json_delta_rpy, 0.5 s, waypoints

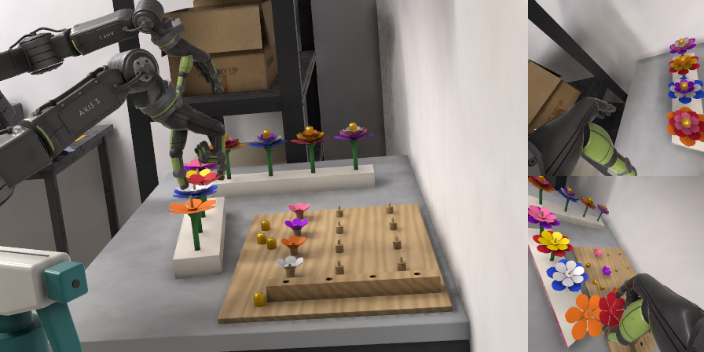R 312 -495 171, 0 0 -100, 100 -9 0, 35, tips 15 12 125, 15 80 126, 7 43 71, -9 40 63, -21 40 57. L 646 36 235, 0 0 -100, -100 0 0, 96, tips 15 12 123, 21 -106 124, 4 -106 125, -13 -107 122, -28 -104 102. Base. Camera -356 -1619 482, 56 79 -24, 80 -59 -10

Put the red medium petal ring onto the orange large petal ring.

{"right": {"position": {"x": -9.6, "y": 27.1, "z": -11.7}, "rotation": {"roll": 1.1, "pitch": -1.2, "yaw": 0.0}, "grip": 0.33, "thumb": {"thumb_x": 0.0, "thumb_y": 1.9, "thumb_z": 0.1}, "index": {"index_x": 0.1, "index_y": -2.3, "index_z": -0.1}, "middle": {"middle_x": 0.0, "middle_y": 0.0, "middle_z": 0.4}, "ring": {"ring_x": -0.1, "ring_y": 0.1, "ring_z": 0.5}, "little": {"little_x": 0.2, "little_y": -0.1, "little_z": 0.4}}, "left": {"position": {"x": -0.6, "y": 0.2, "z": 0.4}}, "base": {"forward": -0.1, "left": 0.0, "turn_left": 0.0}}
